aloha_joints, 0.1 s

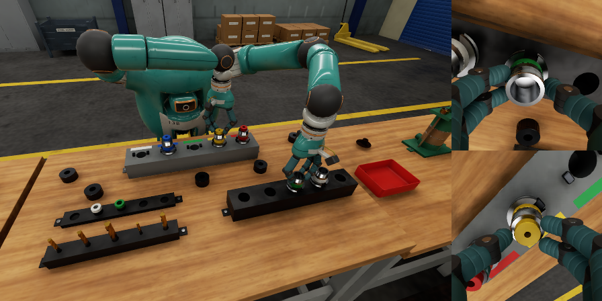R joints 137 28 -83 100 -66 82 49, 351 100 127, -1 -1 -100, -65 -76 1, 25, tips 0 -22 145, 12 21 147, -12 19 146. L joints 125 65 -99 74 -69 85 -45, 601 268 102, -1 0 -100, 22 -98 0, 29, tips 0 24 146, 12 -23 147, -12 -22 147. Torso joints 408. Base. Camera 969 -61 549, -74 22 -63, 26 96 3
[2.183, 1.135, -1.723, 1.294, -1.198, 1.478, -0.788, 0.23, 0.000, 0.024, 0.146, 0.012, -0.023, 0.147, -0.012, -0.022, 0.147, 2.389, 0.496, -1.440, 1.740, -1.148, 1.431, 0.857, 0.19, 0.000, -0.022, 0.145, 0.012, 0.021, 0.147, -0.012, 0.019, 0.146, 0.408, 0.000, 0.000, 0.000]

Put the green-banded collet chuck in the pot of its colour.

[2.183, 1.134, -1.723, 1.295, -1.197, 1.478, -0.787, 0.10, 0.000, 0.006, 0.140, 0.012, -0.011, 0.143, -0.012, -0.010, 0.143, 2.400, 0.501, -1.427, 1.728, -1.134, 1.448, 0.848, 0.23, 0.000, -0.024, 0.145, 0.012, 0.023, 0.146, -0.012, 0.023, 0.146, 0.408, 0.000, 0.000, 0.000]
